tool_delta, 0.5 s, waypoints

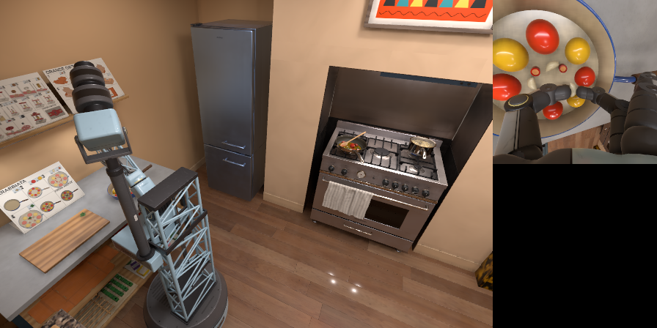R -913 1235 1521, 15 95 28, 44 -32 84, 7, tips 0 -18 158, 30 116 165, 0 12 160, -30 116 164. Base. Camera 1288, 0 57 82, 100 0 0

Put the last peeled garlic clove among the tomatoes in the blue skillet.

R500489533500499504498t500501500i500501499m500499500r500501500 B500500500
